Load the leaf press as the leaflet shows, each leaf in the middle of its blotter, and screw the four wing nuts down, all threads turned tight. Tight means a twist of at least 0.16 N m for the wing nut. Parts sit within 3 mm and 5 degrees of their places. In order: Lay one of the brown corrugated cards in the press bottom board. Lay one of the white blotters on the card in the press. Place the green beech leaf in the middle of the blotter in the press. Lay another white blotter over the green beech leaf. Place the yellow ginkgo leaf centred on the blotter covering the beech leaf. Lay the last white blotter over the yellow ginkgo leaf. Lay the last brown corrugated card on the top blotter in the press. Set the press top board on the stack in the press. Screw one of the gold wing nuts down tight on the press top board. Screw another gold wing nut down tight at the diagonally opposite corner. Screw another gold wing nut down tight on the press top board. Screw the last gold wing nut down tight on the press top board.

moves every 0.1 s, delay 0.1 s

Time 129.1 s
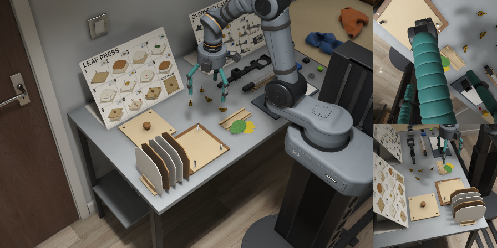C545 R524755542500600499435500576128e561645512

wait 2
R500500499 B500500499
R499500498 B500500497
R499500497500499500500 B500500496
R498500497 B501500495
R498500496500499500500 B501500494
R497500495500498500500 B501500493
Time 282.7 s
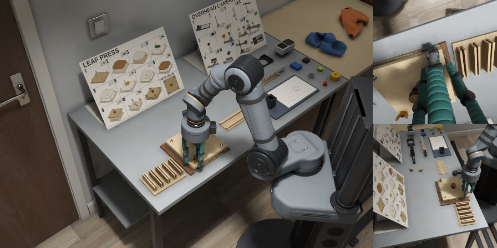C545 R510801499500600500459500409044e542683477

R499500500500455500500
R500500500500446500500
R500500500500445500500
R500500500500445500500
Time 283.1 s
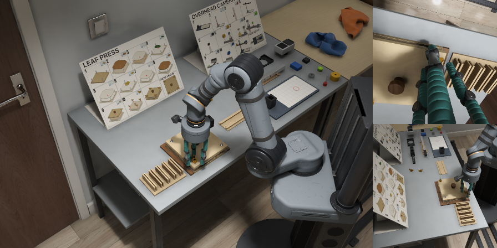C545 R510801499500600500531500405044e542682478

R500500500500446500500
R500500500500446500500
R500500500500445500500
R499500500500445500500
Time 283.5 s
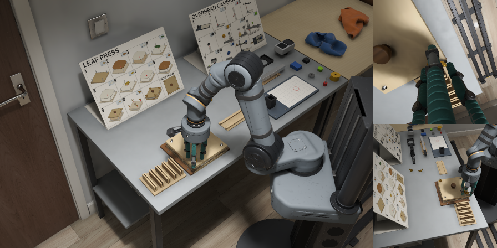C545 R510801499500600500585500448044e542681479

R499500500500445499500
R500500500500446499500
R500500500500445500500
R500500500499445500500
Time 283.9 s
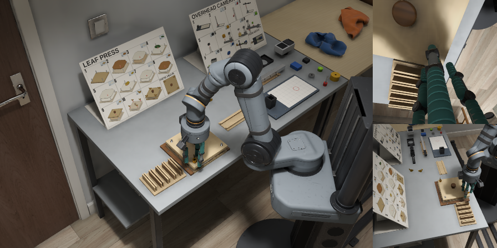C545 R510801499500600501593500536044e542680481

R500500500499446500500
R500500500500446500500
R500500500500445500500
R500500500500445499500
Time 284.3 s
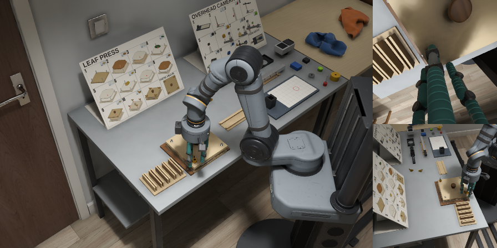C545 R510801499500600500538500593044e543679484

R500500500500446499500
R500500500500446500500
R500500500499445500500
R499500500499445500500e500500505
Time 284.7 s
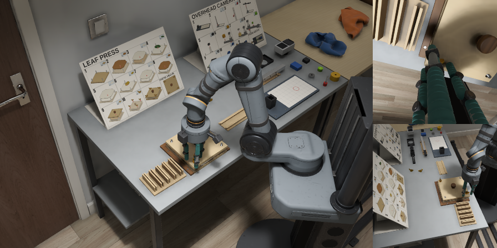C545 R510801499500600500468500595044e543679486

R499500500500446499500
R499499499501445500500
R500499500500445500500
R501500501500446500500
